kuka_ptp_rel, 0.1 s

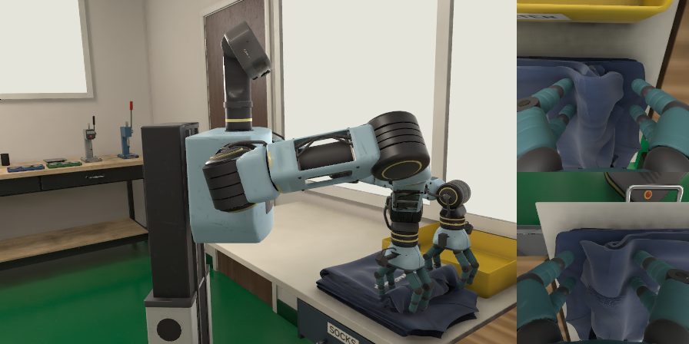R joints 105 8 -126 94 -75 56 128, 430 -8 73, 0 0 -100, -62 78 1, 68, tips 19 -41 131, 19 43 131, -19 42 131, -19 -44 131. L joints 77 17 -88 57 -99 81 -11, 583 113 74, 1 0 -100, 62 -78 1, 67, tips 19 41 131, 19 -42 131, -19 -43 131, -19 43 131. Torso joints 716. Base. Camera 176 -928 532, -8 98 -16, 100 8 -3

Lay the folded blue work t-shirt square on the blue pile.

R: PTP_REL {A1 -0.01, A2 -0.16, A3 0.08, A4 -0.07, A5 0.04, A6 0.05, A7 0.10}
R: GRIP(59.4)
R: SET_thumb({thumb_x 0.0, thumb_y 1.8, thumb_z 0.0})
R: SET_index({index_x 0.0, index_y -1.1, index_z 0.0})
R: SET_middle({middle_x 0.0, middle_y -1.8, middle_z 0.0})
R: SET_ring({ring_x 0.0, ring_y 1.9, ring_z 0.0})
L: PTP_REL {A1 -0.06, A2 0.36, A3 -0.02, A4 0.45, A5 -0.03, A6 -0.04, A7 0.10}
L: GRIP(57.7)
L: SET_thumb({thumb_x 0.0, thumb_y -1.7, thumb_z 0.0})
L: SET_index({index_x 0.0, index_y 1.9, index_z 0.0})
L: SET_middle({middle_x 0.0, middle_y 1.7, middle_z 0.0})
L: SET_ring({ring_x 0.0, ring_y -1.7, ring_z 0.0})
